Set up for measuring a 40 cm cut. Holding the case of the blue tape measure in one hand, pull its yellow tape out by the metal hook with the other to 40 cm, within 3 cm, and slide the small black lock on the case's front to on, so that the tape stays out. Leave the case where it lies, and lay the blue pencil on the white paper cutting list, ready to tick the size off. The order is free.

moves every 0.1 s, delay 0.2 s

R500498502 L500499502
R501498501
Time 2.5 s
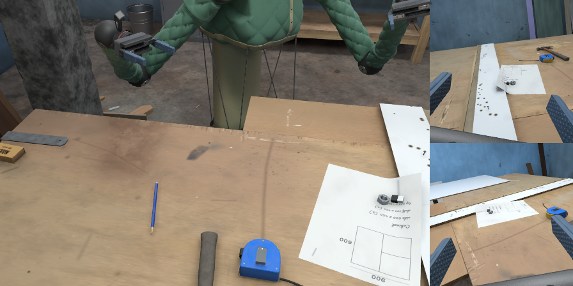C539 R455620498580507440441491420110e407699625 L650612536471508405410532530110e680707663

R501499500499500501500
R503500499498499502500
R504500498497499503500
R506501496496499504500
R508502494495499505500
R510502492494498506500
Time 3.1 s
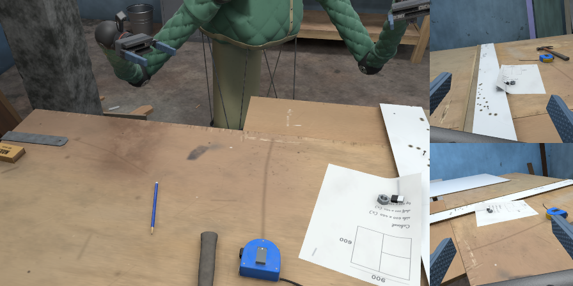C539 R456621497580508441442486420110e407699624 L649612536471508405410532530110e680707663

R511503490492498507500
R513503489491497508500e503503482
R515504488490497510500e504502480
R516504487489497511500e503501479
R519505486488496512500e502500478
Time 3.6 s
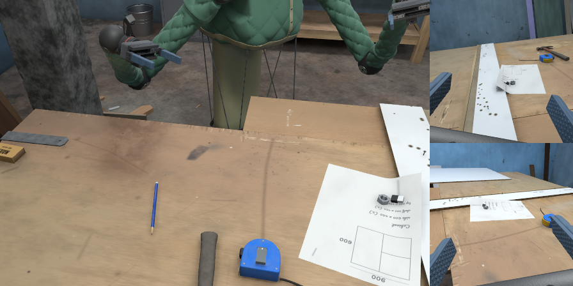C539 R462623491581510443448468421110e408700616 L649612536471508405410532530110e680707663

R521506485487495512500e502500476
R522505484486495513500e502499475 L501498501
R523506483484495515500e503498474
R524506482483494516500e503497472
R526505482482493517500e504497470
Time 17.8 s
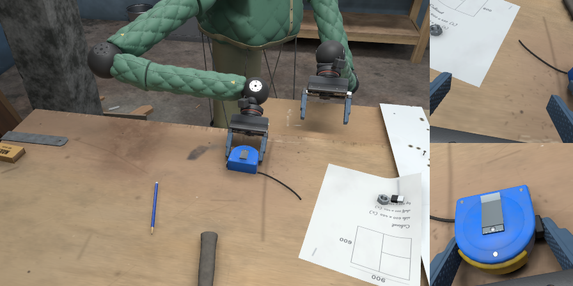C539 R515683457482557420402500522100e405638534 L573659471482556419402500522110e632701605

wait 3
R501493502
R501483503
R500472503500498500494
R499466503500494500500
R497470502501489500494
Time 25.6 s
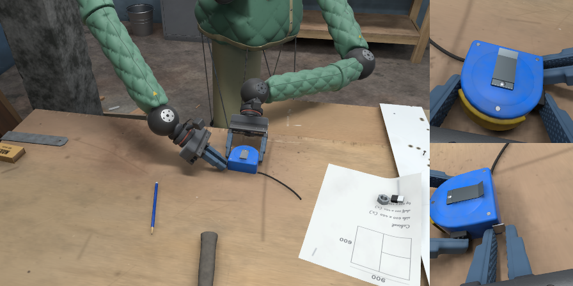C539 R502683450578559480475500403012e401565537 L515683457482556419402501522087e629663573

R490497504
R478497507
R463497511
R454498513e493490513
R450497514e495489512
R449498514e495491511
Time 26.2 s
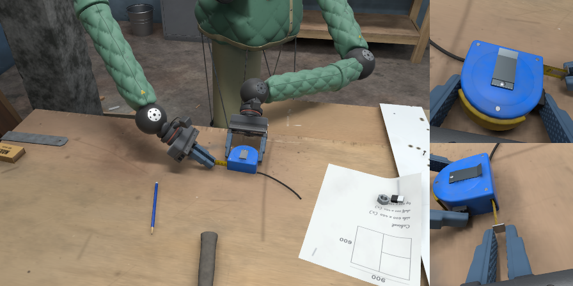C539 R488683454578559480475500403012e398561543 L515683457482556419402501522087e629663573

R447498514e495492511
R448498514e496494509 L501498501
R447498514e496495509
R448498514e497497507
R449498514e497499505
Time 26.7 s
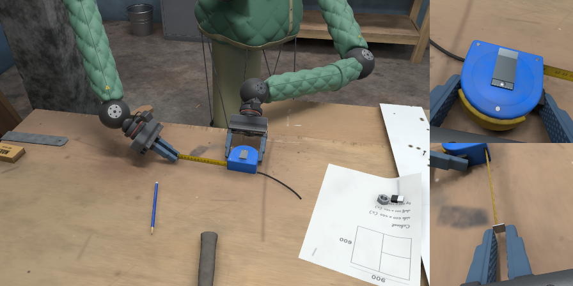C539 R460683461578559480475500403012e395553552 L515683457482556419402500522087e628663573

R448498514e497500504
R449498514e497502503
R448498514e497504502
R449498514e497506501
R447498514e497508499
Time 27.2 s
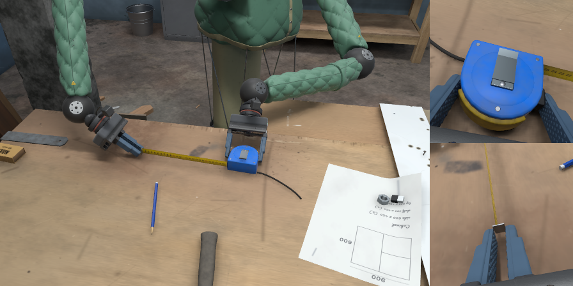C539 R433683467578559480475500403012e394549557 L515683457483556419402501521087e628663573

R449498514
R452498513
R462498511
R474498508
R486498505
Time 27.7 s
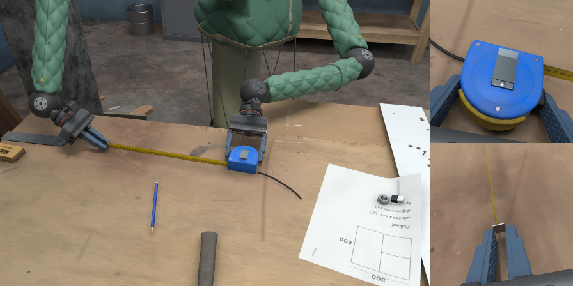C539 R408683474578559480475500403012e392549559 L515683457483556419402501521087e629663573

hold
hold
hold
hold
L500498501500499500500e496490494
L500498500500496501500e495479488
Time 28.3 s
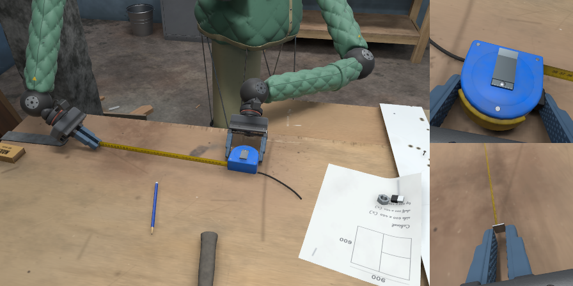C539 R404683475578559480475500403012e392549560 L515683457483556419402501521087e629663573

L500498498500492500500e491473485
L501498497499488500500e485474485
L501497497499488500500e482481488
L502497498500490500500e483488492
L502497499
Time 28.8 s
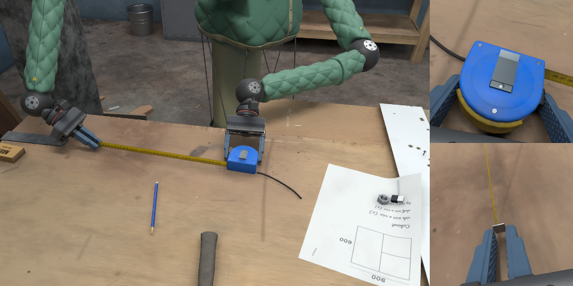C539 R404683474578559479474500403012e392550560 L514683456490556418401500512088e628650567

hold
L502498500499496500500
hold
hold
R499498502500499500500 L502498500500496500521
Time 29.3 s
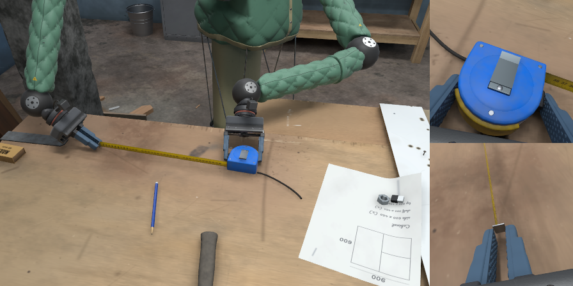C539 R404683474578559479474500403012e392549560 L514683455492556417400500509088e627649567

Le490495496
Le491490494
R500497501
R501497501500500500520 L500498502
Le493495497
Le495490496
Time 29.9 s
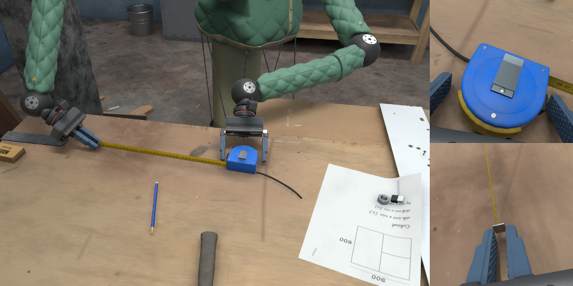C539 R404683475578559480475500403012e392549560 L515683455495556417400500506109e627646565

R500498501
L500496502
L501488504e497487495
R500496502 L503478507e502480494
R498487502 L510467511e511480497
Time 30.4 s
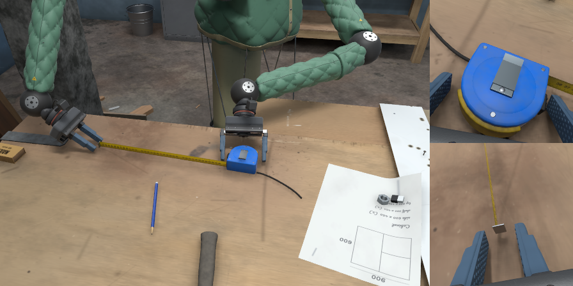C539 R404683474578559480475500403032e392549560 L515682455495556417400500506109e628641564

R499477502499500500540 L519463516500501500500e520483500
R510471502500502501540 L532469518e532487505
R525472501501505502540 L542480519500502500500e539493510
R540480498502508503540 L547485519e543496514
R548490497502509503540e509486498 L547486518500502500500e542494515
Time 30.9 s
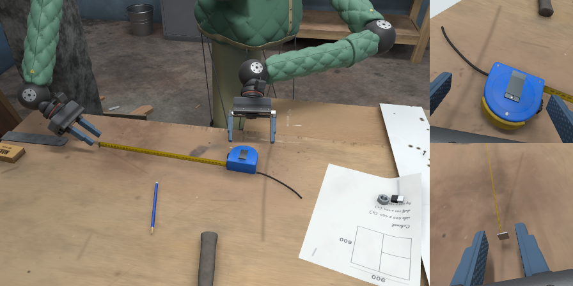C539 R406674475577560478473500404053e395540564 L525667462495556417400500507109e644632566

R552496497502509503528e508491496 L547487518e542493517
R552497497502509503500e507492496 L547486518500502500500e542492519
R551496497501509503500e506495496 L546486519e541493521
R552495497501509503500e506497495 L547485519500502500500e541492523
R552495497502509503500e505499494 L547486519e540491524
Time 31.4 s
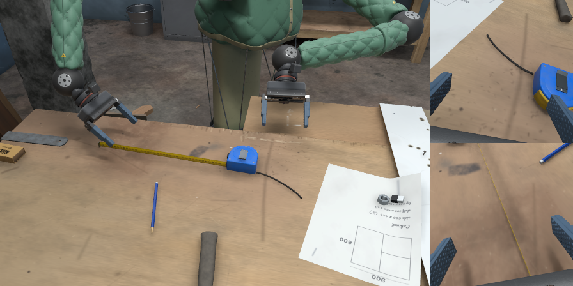C539 R432670473569565468457502410110e399530566 L550661472491556417401500510109e669628577

R553496497502509503500e504502492 L548485519500501500500e539490527
R552496497502510503500e501505491 L546486518500502500500e537491527
R551496497502510502500e498509490 L547486518e537490530
R552496497501511502500e494516490 L548486519500502500500e537489532
R551496497501512503500 L546486519e535489533
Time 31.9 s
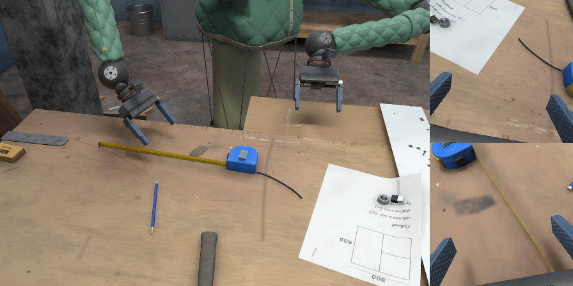C539 R461669470559570460442502419110e400530565 L575654481489556418401500513109e692622593

R552496497501513502500 L547486519500502500500e534488535
R550496497500514502500 L546486518e531488535
R549497497499517502500e473570486 L547486518500502500500e530487537
R546497497498518502500 L544487518e527487536
R539498497498518501500 L535490514500501500500e519492528
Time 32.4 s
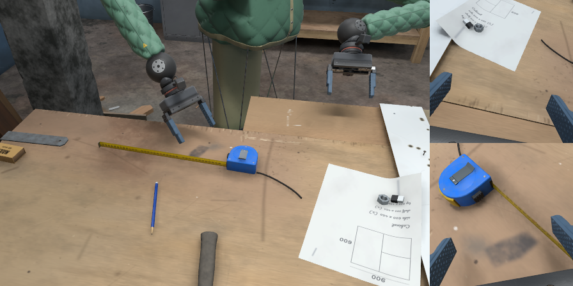C539 R488668468544573448424500435110e389552563 L600647491487555418401500516109e711615613

R534498497497518500500 L525492510e512495519
R527498497496519500500 L513495505
R521499498496519500500
R515499498496518500500
R512499498495518499500
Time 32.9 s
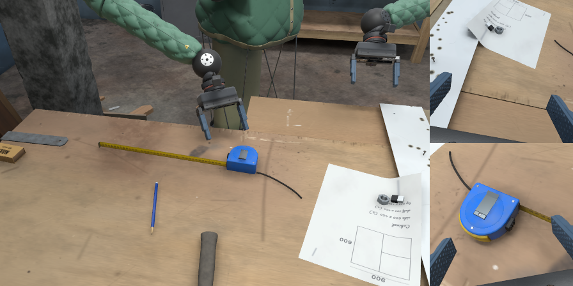C539 R506667466523571433407497464110e388582550 L614644496485556418402500518109e718612623

R510498499494518499500
R509498500494518499500
R509498500495518499500 L501499502
R508499500495518499500
R508500500495518500500
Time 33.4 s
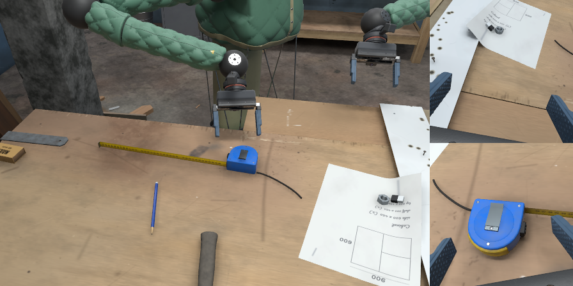C539 R512667465501564423400497497110e394605538 L614643496485556418402500518109e718612623

R508499500495517500500
R507498501496513500500
R505498502497510500500
hold
R500499501499502500500 L499498502
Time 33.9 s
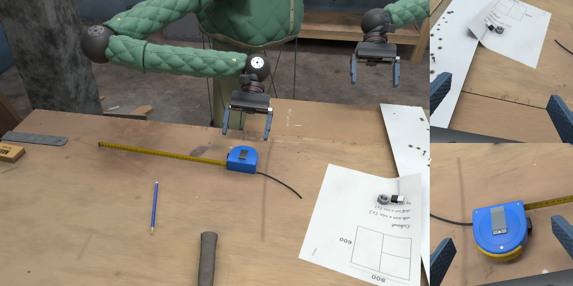C539 R516668464479558421403499525110e405626530 L614644496485556418402500518109e718612623

R499498501
L500498501
R500499500
R499504496500499500500
R498511493
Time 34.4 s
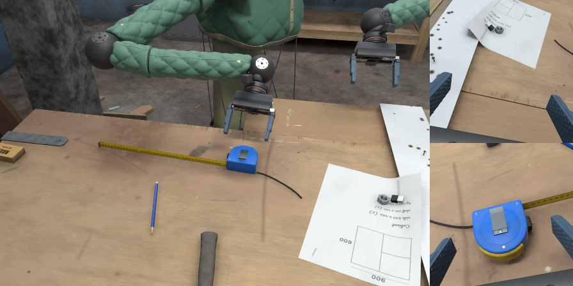C539 R516668464476557422404499528110e406628529 L614643496485556418402500518109e718612623

R497517490
R498521490
R498521491
R498518494
R498515495
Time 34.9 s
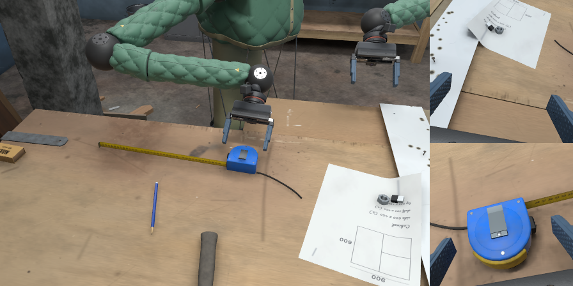C539 R515676459477557421404499528110e406630530 L614643496485556418402500518109e718612623

R499511496
R500505498
R500501500
hold
R500498501500500500494
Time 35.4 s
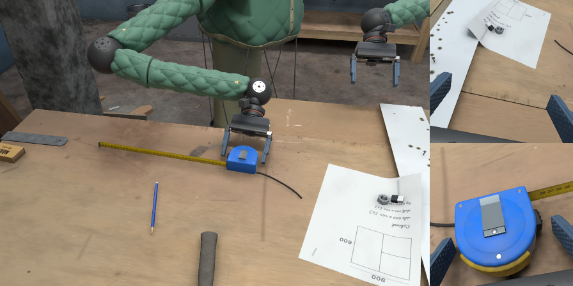C539 R515683457477557421404499528110e406632530 L614643496485556418402500518109e718612623

hold
hold
R500498502500500500494
hold
R500498501500500500494
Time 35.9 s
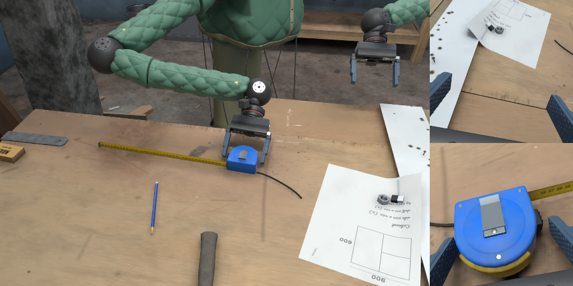C539 R515683457477558421404499528098e406632530 L614643496485556418402500518109e718612623

hold
R500498501499500500494
hold
R500498501500500500494
hold
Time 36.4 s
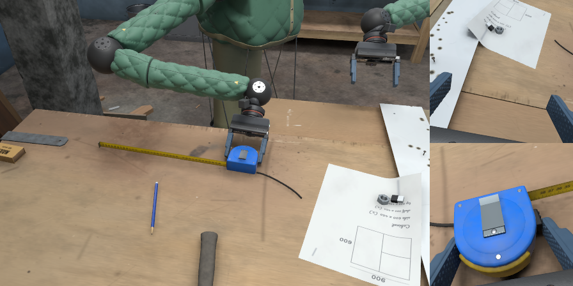C539 R514683457477557421404500528089e406632530 L614643496485556418402500518109e718612623

hold
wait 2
R500488502
R501478499
R501473484
R502475468500499501500
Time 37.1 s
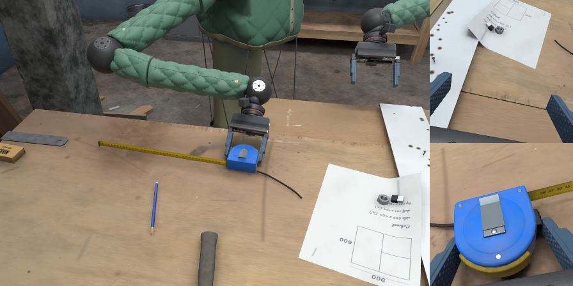C539 R515680456477558422404499528088e406630530 L614643496485556418402500518109e718612623

R503484456500499502500
R504492452499499502500
R504497450499499502500
R503497450500499502500
R504496450500499502500
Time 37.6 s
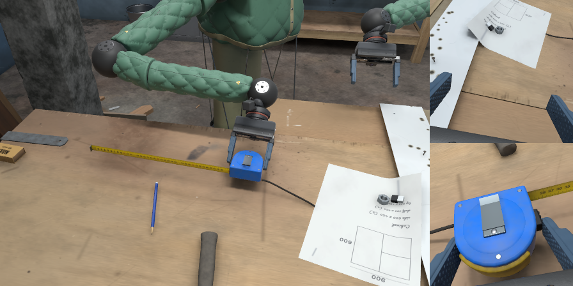C539 R516674433477558422404497526088e412635525 L614644496485556418402500518109e718612623

R504495451499498502500
R504496451499498502500
R503496450
R504497450500499502500
R504497450
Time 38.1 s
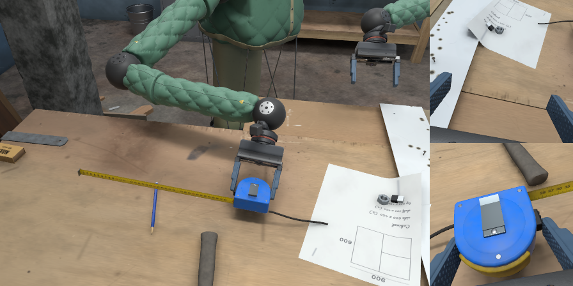C539 R518673406477557422403493524088e424641518 L614643496485556418402500518109e718612623

R504496450499499502500
R504496452499499502500
R503499455499499502500
R503504461499499502500
R502510476
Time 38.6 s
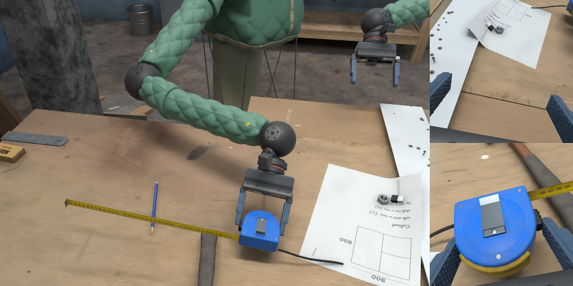C539 R520673379476557422403490522088e441646509 L614643496485556418402500518109e718612623

R501515490
R501516498
R500513501
R500506502
R500501502
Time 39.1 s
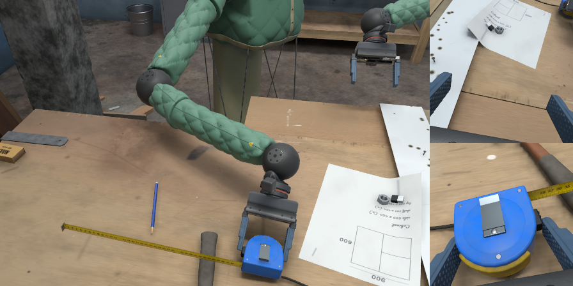C539 R520681371476557421403489522088e447649508 L614643496485556418402500518109e718612623

R501498502500500500500
hold
R500498501500500500522
R500498501
hold
hold
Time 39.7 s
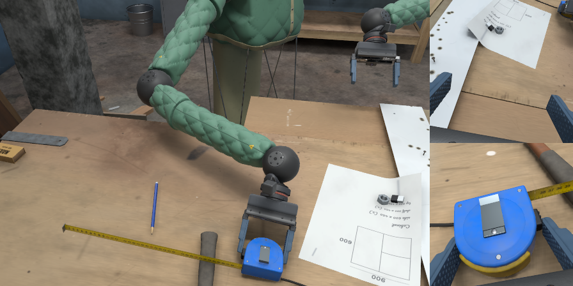C539 R520682371476556421403488522088e447649508 L614643496485556418402500518109e718612623

hold
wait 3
R500496502
R501488505
R501478510
R500466516500500499500
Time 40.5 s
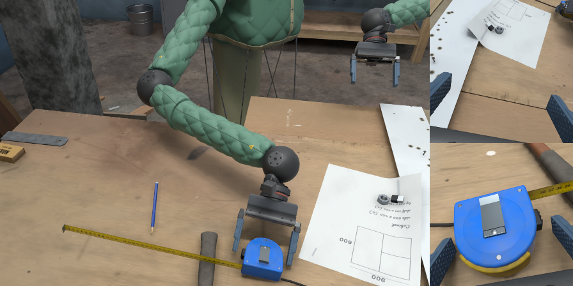C539 R520682372476556421403488522110e446649508 L614643496485556418402500518109e718612623

R496460521500499499500
R484467526500498499500
R469482528501496499500
R460493529501495498500
R458497529500495498494
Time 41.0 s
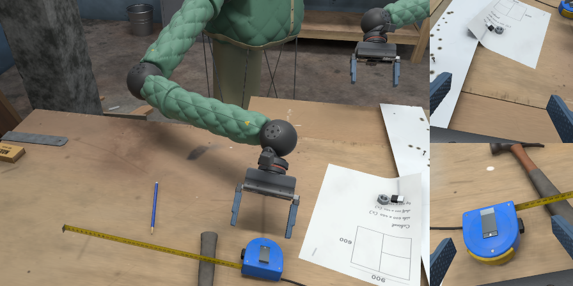C539 R516667382478557421402490519110e432641513 L614643496485556418402500518109e718612623

R458500529500495498500
R458499528501495498500
R457499528501495498494
R458499528500495498500
R457499529500495498494
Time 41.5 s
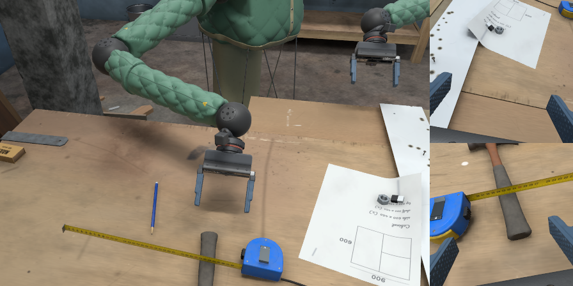C539 R494666396488558419401493510098e405622528 L614643496485556418402500518109e718612623

R457498529500495498500
R458498529501495498494
R459499528501495498500e482452526
R459499527500495498494e485454527
R461499526500495498500e490459524
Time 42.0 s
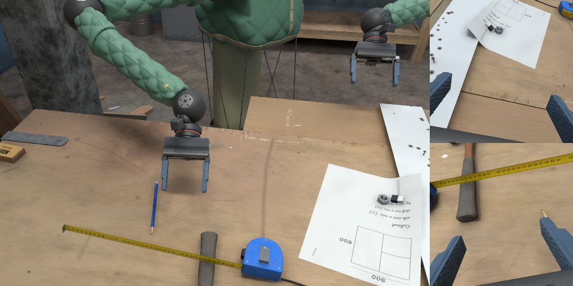C539 R471667411497558419400497501086e389591545 L614643496485556418402500518109e718612623

R468499522501496499494
R478498516501498499500
R489499509500499499494
hold
R500498501500500500494
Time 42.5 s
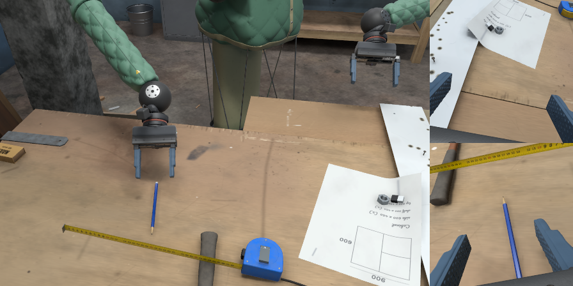C539 R455667422504559419400500494068e385574556 L614643496485556418402500518109e718612623

hold
R500497501500500500494
hold
R500498502500500500494
hold
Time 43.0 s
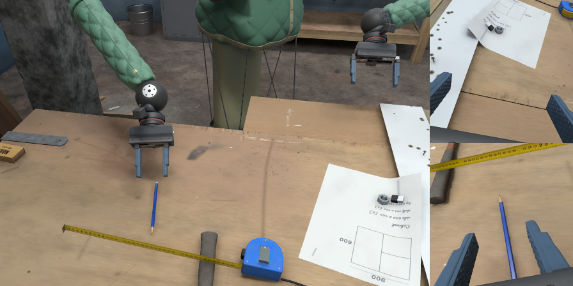C539 R455667422505559419400500494056e385574556 L614643496485556418402500518109e718612623

R501500500500500500495
R501506496
R501514491500500501495
R501524486
R502530483500499500495
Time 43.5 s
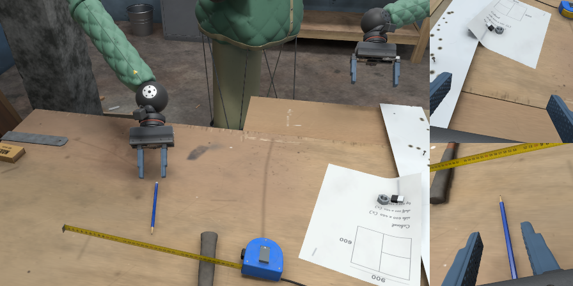C539 R455669420505559419400500494040e386577554 L614643496485556418402500518109e718612623

R501526486
R500518491499500500497
R500510496
R501507498
hold
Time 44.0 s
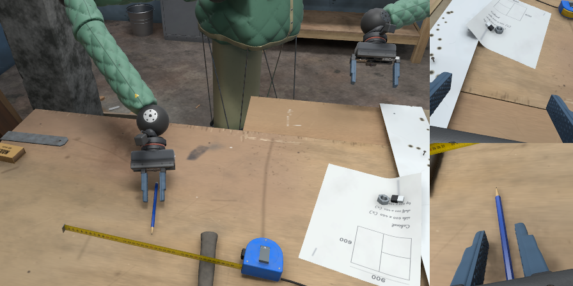C539 R455682413505559419400500493032e388588548 L614644496485556418402500518109e718612623

R500500501
R500498501500500500495
R500498501
R500498501500500500495
hold
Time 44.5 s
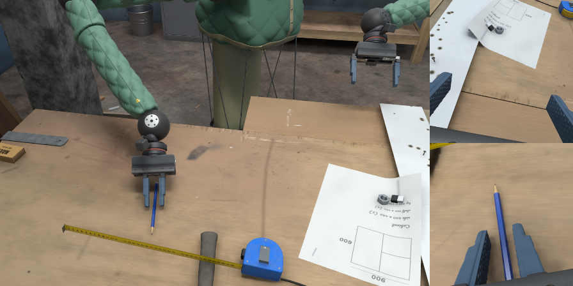C539 R456684412505559419400500493027e388589547 L614643496485556418402500518109e718612623

R500498502500500500495
hold
R500498501500500500495
hold
R500498501500500500497
